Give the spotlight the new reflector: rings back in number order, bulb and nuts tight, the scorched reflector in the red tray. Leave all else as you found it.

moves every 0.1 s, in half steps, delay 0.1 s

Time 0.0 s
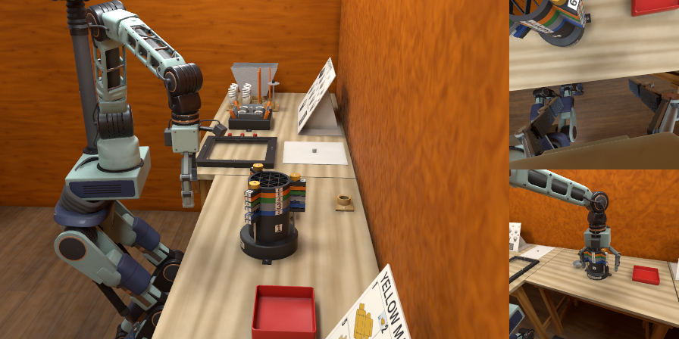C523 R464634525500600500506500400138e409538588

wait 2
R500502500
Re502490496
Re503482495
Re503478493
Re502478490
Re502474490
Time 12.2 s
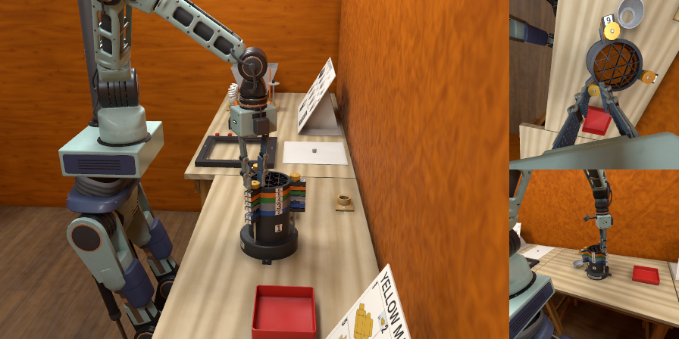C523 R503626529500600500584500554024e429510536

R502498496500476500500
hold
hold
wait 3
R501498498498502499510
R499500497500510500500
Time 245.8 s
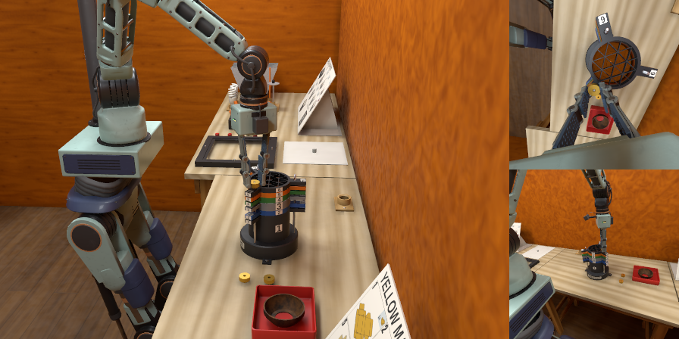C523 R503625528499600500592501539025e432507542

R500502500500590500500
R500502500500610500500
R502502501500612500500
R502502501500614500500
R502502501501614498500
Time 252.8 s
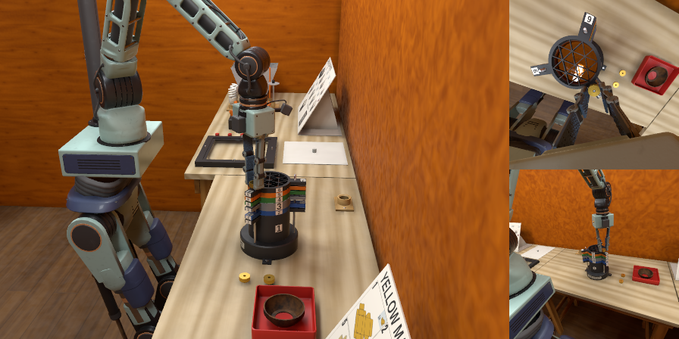C523 R503626529500600500545500411025e437503552

R500500500500614500500
R500500500500614500500
R500500500500614500500
R500500500500612500500
R500500500500614500500e507500512
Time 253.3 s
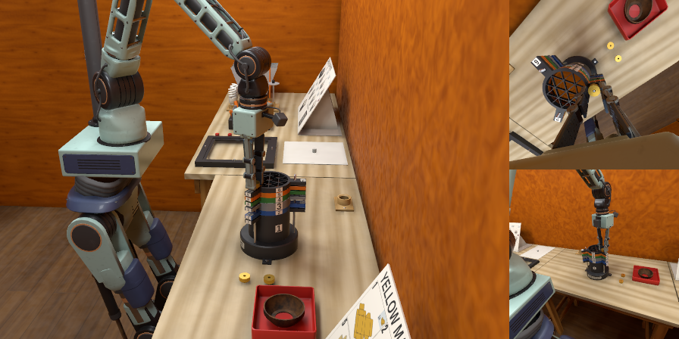C523 R503626528500600500445500416025e441502559

R500500500500614500500
R500500500500614500500
R501500503500612500500
R501500503500614500500
R501500503500612500500
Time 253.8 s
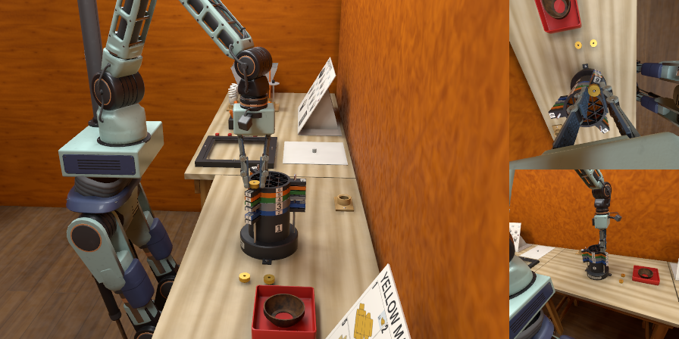C523 R503626528499600500400499508025e443501563

R501500503500612500500
R501500503500614500500
R501500503500614500500
R501500503500612500500
R501500503500612500500e507500512
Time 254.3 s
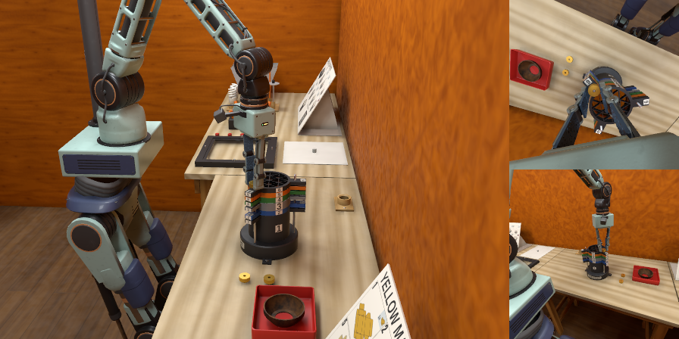C523 R503626528499600500457500591025e447502568

R501500503500612500500
R501500503500604500500
R501500503500566500500
hold
hold
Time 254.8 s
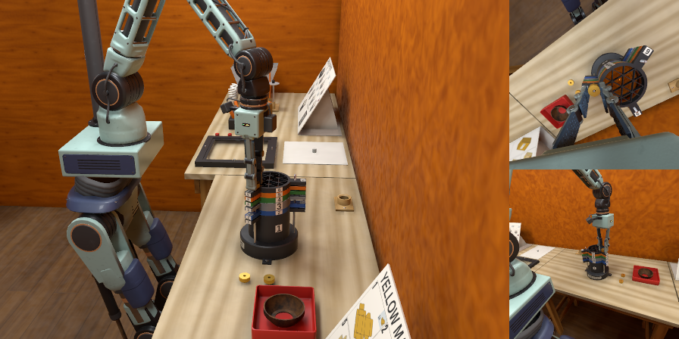C523 R503626528499600500537500593025e449502572

R502500501500500500500
hold
R502500501500498500510
R502498501500498500509
R500498500500492500500
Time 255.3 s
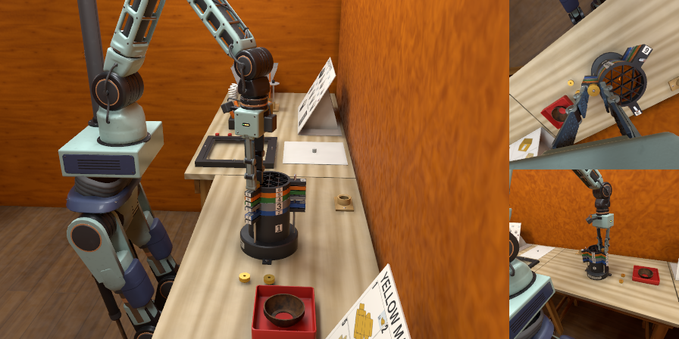C523 R504625529499600500537500593033e449502572

R498500499500450500500
R498500499500406500500
R500500500500386500500
R500500500500384500500
R500500500500382500500
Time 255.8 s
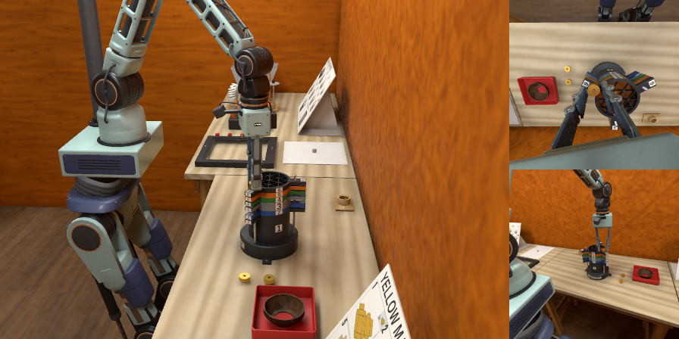C523 R503625529499600500470500595034e448502570

R500500500500384500500e483498479
R500500500501380498500
R500500500500384500500
R500500500500384500500
R500500500500384500500
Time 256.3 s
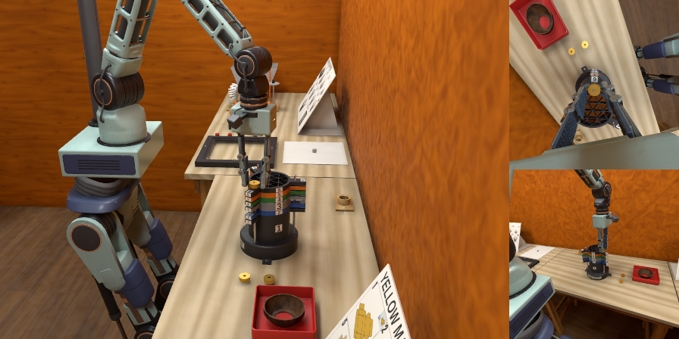C523 R504625529500600499402500517034e444501565

R498500499500382500500
R500500500500386500500
R500500500500382500500
R500500500500384500500e488504474
R500500500499384502500
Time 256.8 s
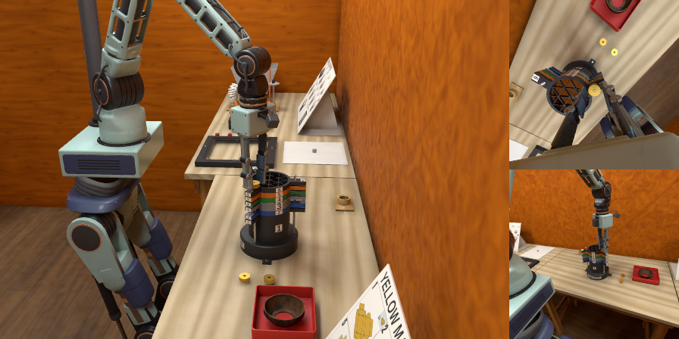C523 R503625529500600500439500420034e441501560

R501500498499382502500
R502500501502384501500
R500500500502382501500
R498500499500380500500
R500500500500382500500e484506473
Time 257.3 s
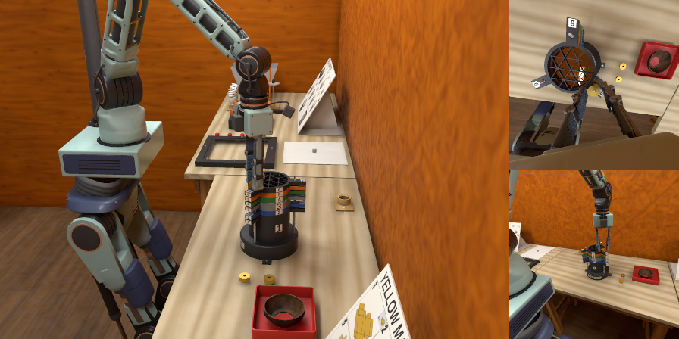C523 R504625529499600500544501410034e438503554

R500500500500384500500
R500500500500386500500
R499500502500384500500
R500500500500382500500
R500500500500382500500e482516463
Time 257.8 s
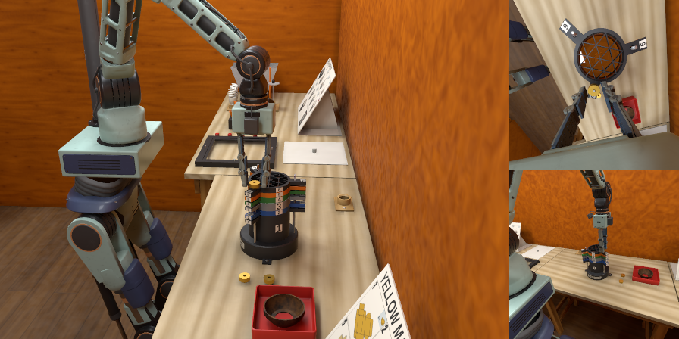C523 R503625529499600500600501498034e434505547

R500500500500392500480
R500502500500432500500
R500502500500482500500
R500502500500544500500
R500502500500594500500
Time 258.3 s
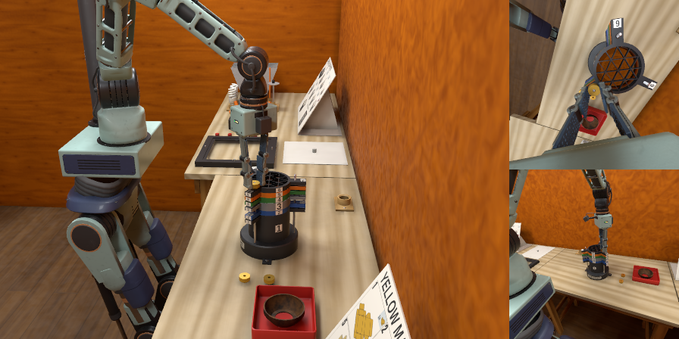C523 R503626529499600500585501553025e431507541

R500502500500616500500
R500502500500620500500
R500502500500618500500
R500502500500618500500
R500502500500616500500
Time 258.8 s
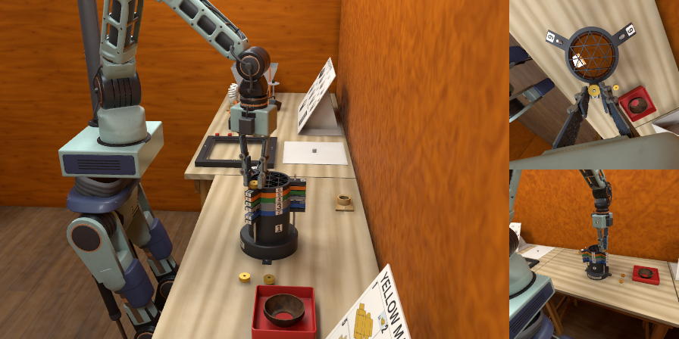C523 R503626529499600500587501451024e435504549

R500502500500616500500
R500502500500618500500e509494519
R500502500500616500500
R500502500500616500500
R500502500500618500500
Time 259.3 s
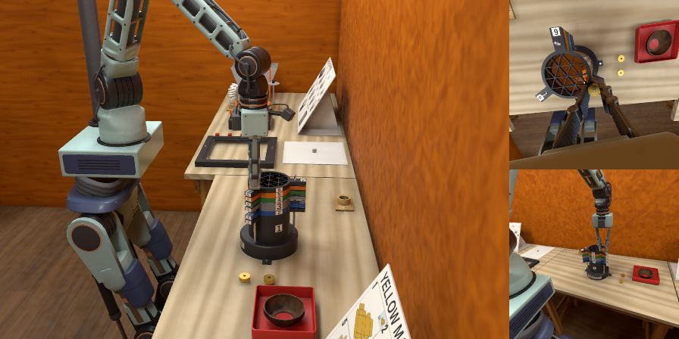C523 R503626529500600500496500400024e439502555

R500502500500616500500
R500502500500614500500
R500502500500616500500
R500502500500616500500
R500502500500618500500e509500513
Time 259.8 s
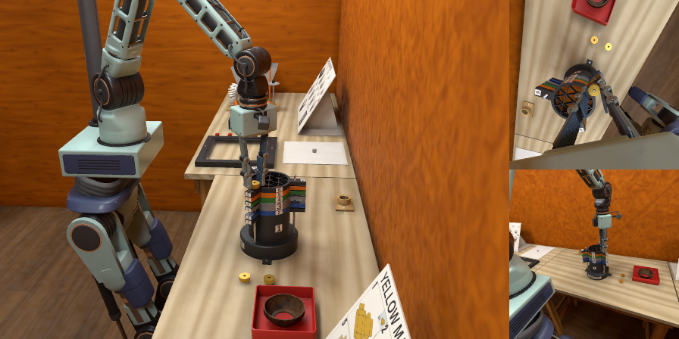C523 R503626529500600500410500457024e442502561

R500502500500618500500
R500502500500618500500
R500502500500618500500
R500502500500616500500
R500502500500618500500
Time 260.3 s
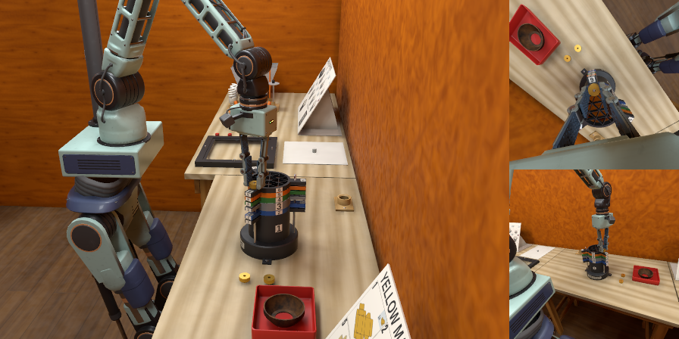C523 R503626528500600500421500561024e445501566

R500502500500618500500
R500502500500618500500
R500502500500616500500e510502511
R500502500500608500500
R500502500500568500500
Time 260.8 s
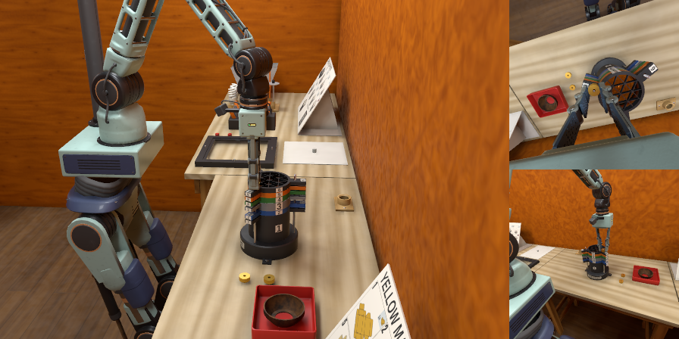C523 R503626528500600500517500598024e448502571

R500502500500526500500
hold
hold
R500500500500498500520
hold
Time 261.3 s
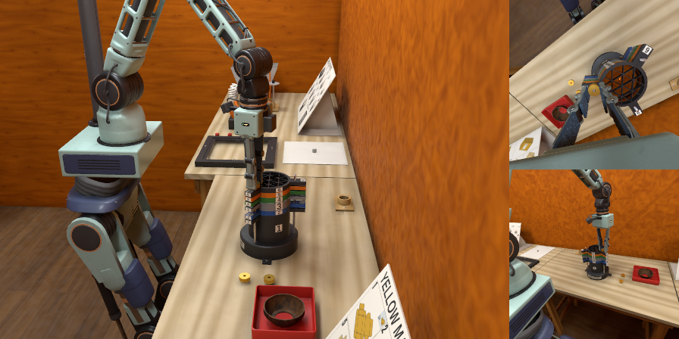C523 R503626528500600500538500593024e449502572

hold
R500498500
hold
hold
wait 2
R500488500
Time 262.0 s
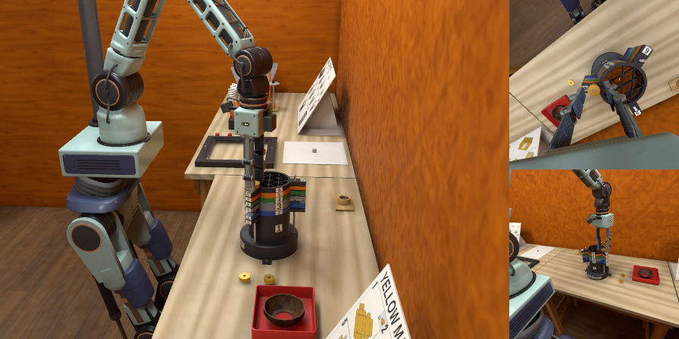C523 R503625529500600500537500593044e449502572

R499474497502498501500
R497460488502488501500
R495456473500474500500
R493466459500452500500
R488484450500430500500
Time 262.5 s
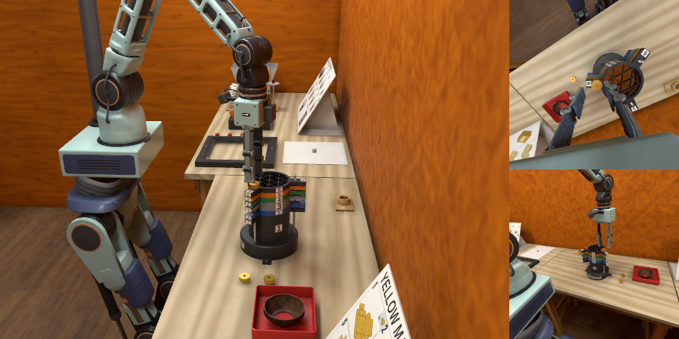C523 R503618526500600500528500596044e445500572

R487506443500418500500
R488520446500416500500
R490534451500414500500
R491544458500412500500
R492552465498412499500
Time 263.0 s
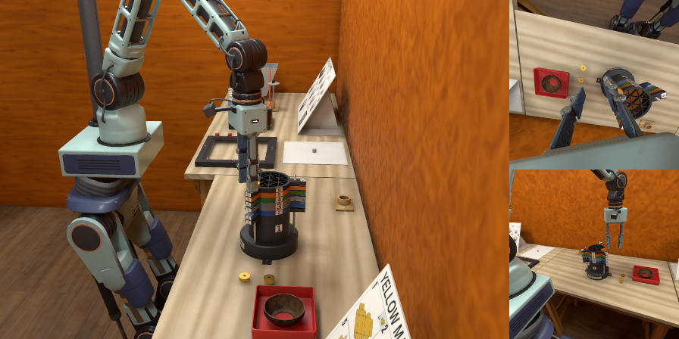C523 R499620512499600501456499590044e446503563

R492556470498412499500e504520453
R494558475500412500500
R495558478500410500500
R497560483500410500500
R497560488498412499500
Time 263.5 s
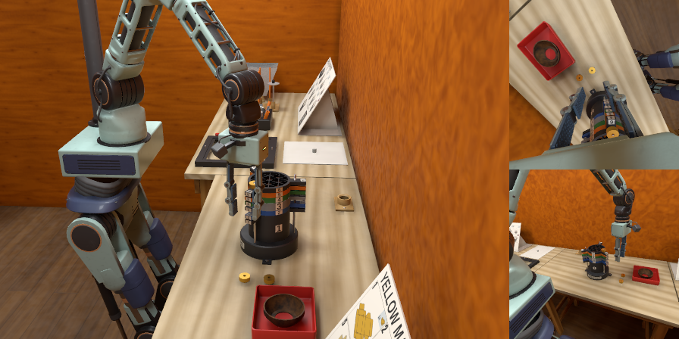C523 R498635504499600500404499529044e449509551

R498562490499414497500
R497562492501412498500
R499562493500412500500
R501562494500414500500e499536451
R500562496500420500500e499538451
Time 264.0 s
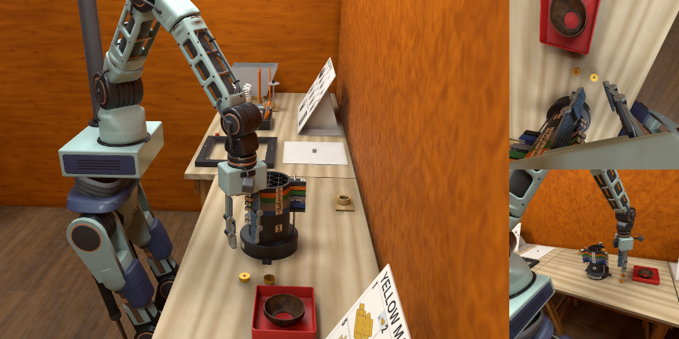C523 R497652501499600500414499449044e450517538

R499560497498432499500e502536459
R500550500498456499500e506530472
R500534500501480498500e508520484
R498516499e505510494
R498506499500500500500e503504499
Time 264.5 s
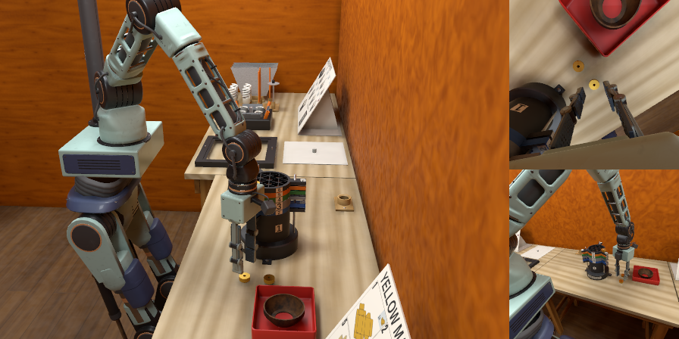C523 R497666501500600500450500413044e451526529

Re499500502
hold
hold
hold
hold
R500506500
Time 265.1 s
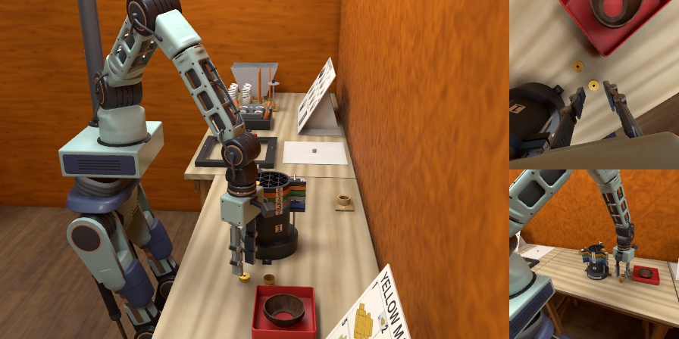C523 R497667501500600500450500413044e451526529

R500514500
R500524500
R502532501
R502528501
R500520500
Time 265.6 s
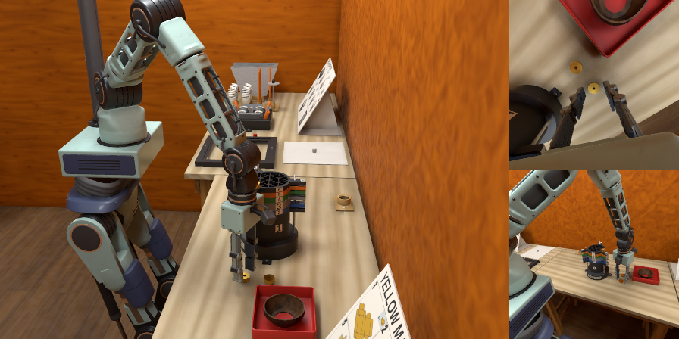C523 R497672501499600500450500413044e453530527

hold
hold
R500500500
R500500500500500500470
hold
hold
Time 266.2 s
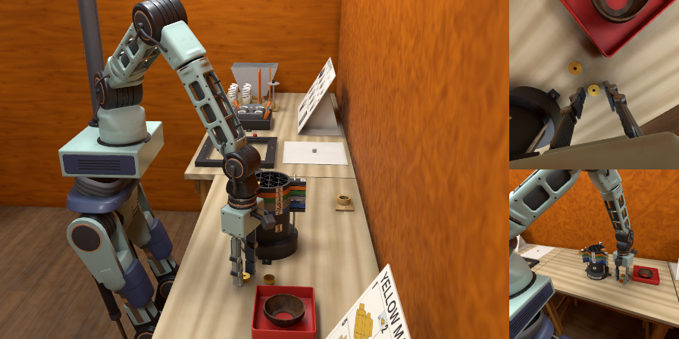C523 R497674501499600500450500413044e455531527

hold
hold
hold
hold
hold
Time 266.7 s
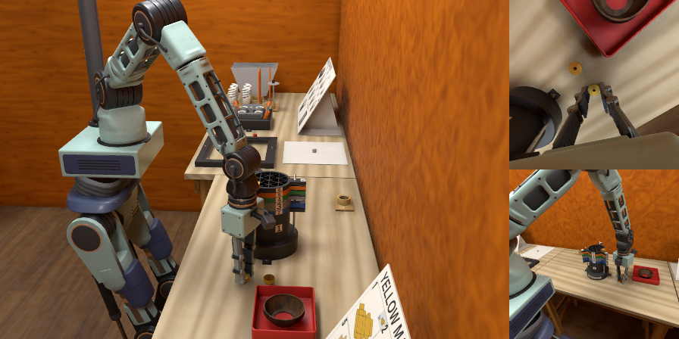C523 R497674501499600500450500413024e455531527

hold
hold
R500488500
R500472500500498500500
R499446502500484500500
R501424503500468500500
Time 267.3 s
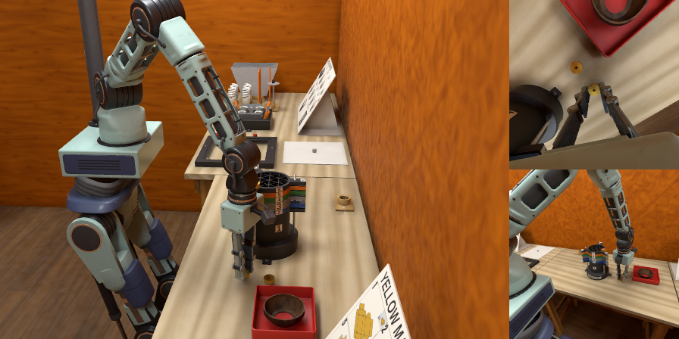C523 R497670501500600500452500412024e453529527

R502412505500444500500
R500412509500424500500
R500412509500416500500
R501414512501414503500
R502416519501414503500e451470510
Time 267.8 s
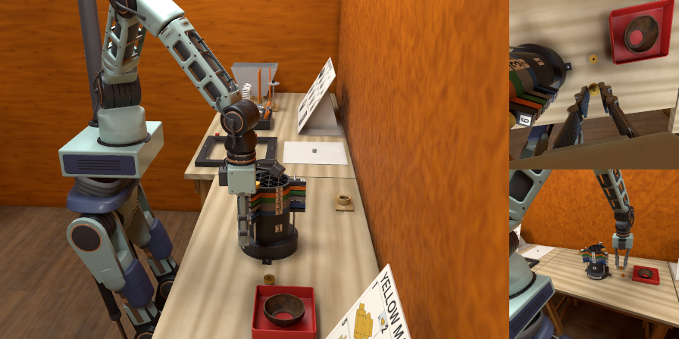C523 R497647503500600500512499401024e441517532

R504418524500416500500
R504418529500414500500
R505422536502414501500
R507428543502414501500
R508432550502414501500
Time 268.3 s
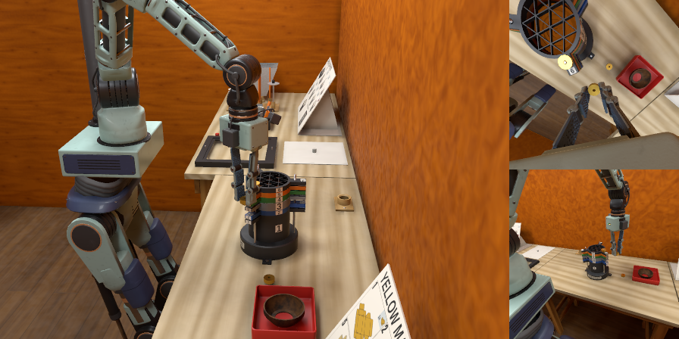C523 R498625510500600500579500439024e429509537

R510440560500414500500e475482521
R511450567500414500500e479486517
R511464576501416503500e487490514
R513476581502416501500
R514490584502414501500
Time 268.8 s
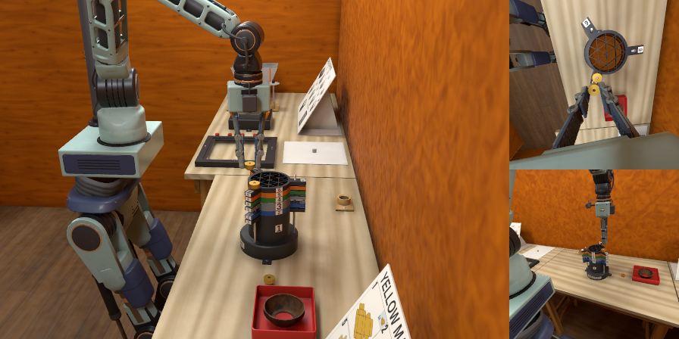C523 R501611528500600500599500515024e423504544

R512502583502416501500
R513514586502416501500
R512524583500420500500
R511532571501442498500
R509534557503466499500
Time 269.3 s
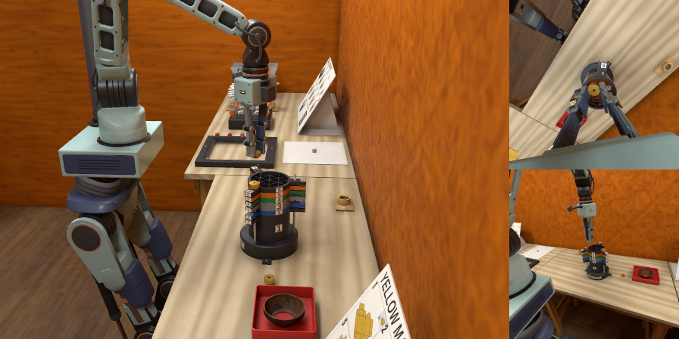C523 R505614551499600499560501580024e426505542

R506530534502484501500
R502524514
R501514503
hold
hold
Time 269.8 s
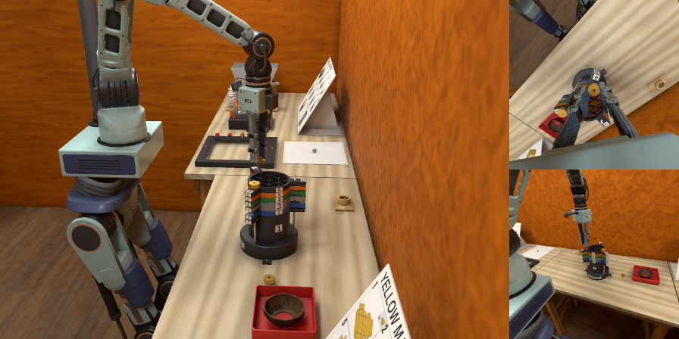C523 R506620557499600500551500586024e431508540

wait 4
R500504500
R500510500
R500512500501500498500
R500512500
hold
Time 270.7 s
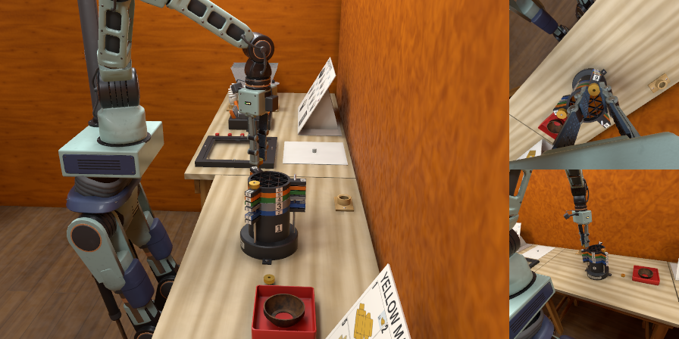C523 R506622557499600500552500586024e432508540

hold
R500500500
hold
hold
R500504500
R500510500
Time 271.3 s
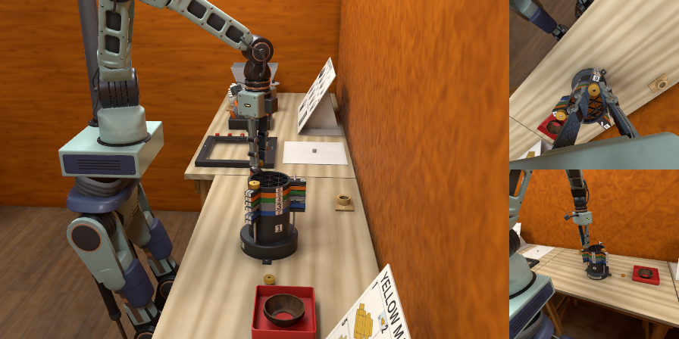C523 R506623557500600500552500586024e432508539

R500512500
R500510500500508500500
R500506500500546500500
R500506500500588500500e508482535
R500506500500608500500
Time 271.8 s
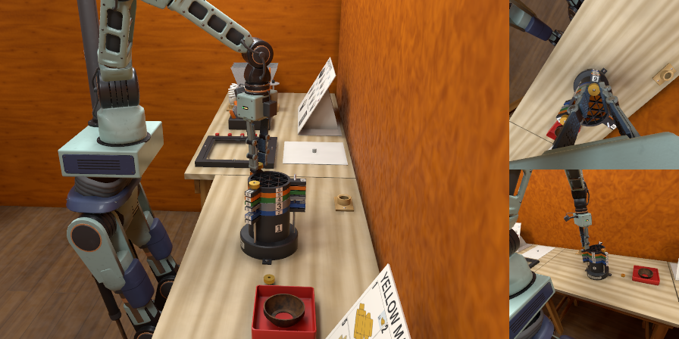C523 R506625557500600500570500572024e433508541

R500506500500612500500
R500506500499616502500
R500506500500616500500
R500506500500614500500
R500506500500616500500e511492529
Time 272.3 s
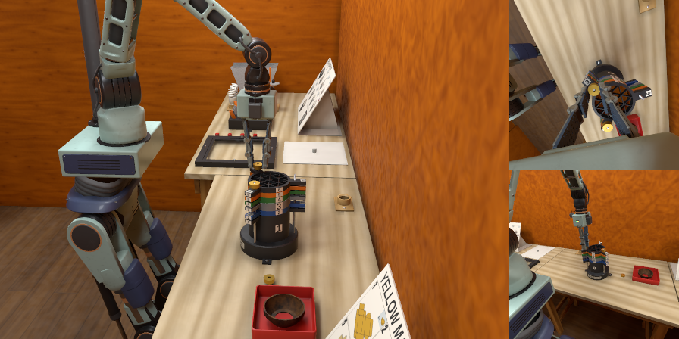C523 R506625557500600500597500476024e435502553

R500506500500612500500
R500506500500612500500
R500506500500614500500
R500506500500612500500
R500506500500614500500
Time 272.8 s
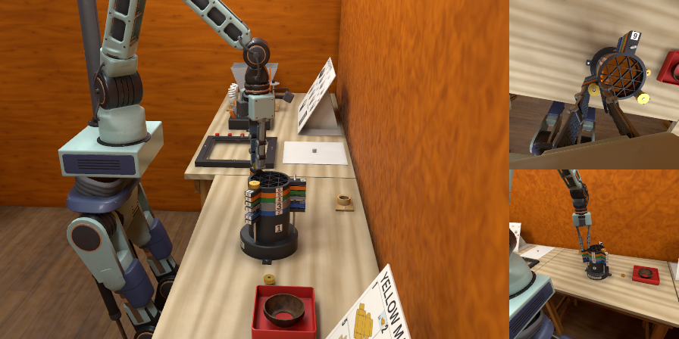C523 R506625557500600500528500404024e437500561

R501506498500614500500
R501506498500614500500
R501506498500614500500
R501506498500612500500e507500510
R501506498500612500500
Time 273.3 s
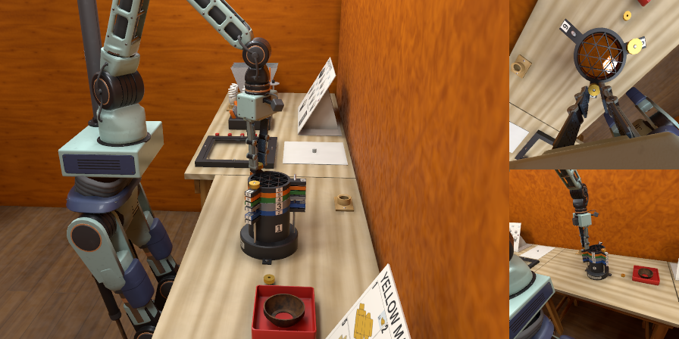C523 R506625557499600500431499428024e439499568

R501506498500616500500
R501506498500616500500
R501506498500614500500
R501506498500612500500
R501506498500616500500
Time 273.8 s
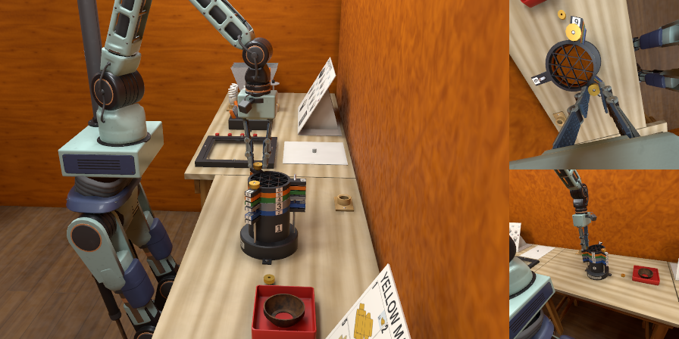C523 R506625557499600500403499523024e440498571

R498506499500616500500
R498506499500614500500
R498506499500612500500e504500506
R498506499500616500500
R498506499500608500500
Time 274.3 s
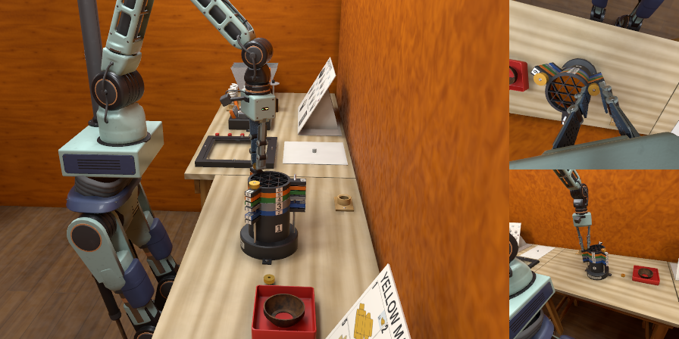C523 R506625557500600500472500596024e441498575

R498506499500568500500
R500506500500524500500
hold
hold
R498504499499500502510
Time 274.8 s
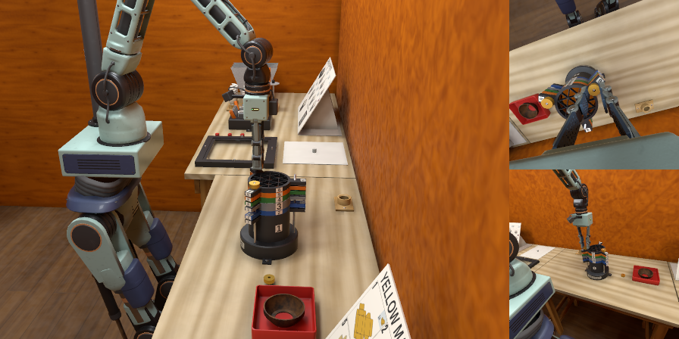C523 R506625557500600500512500599024e442498577

R498504499499494502500
R500502500500454500500
R500498500501412498500
R500498500500390500500
R500500500500388500500
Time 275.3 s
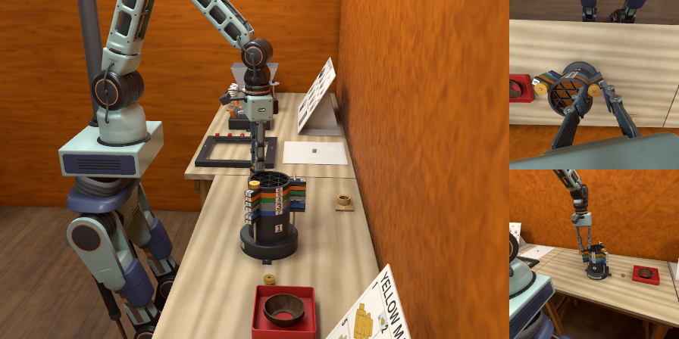C523 R506625557499600500468500595034e442498576

R502500501500388500500
R500500500500386500500e493502481
R500500500500386500500
R499500497500388500500
R500500500500388500500
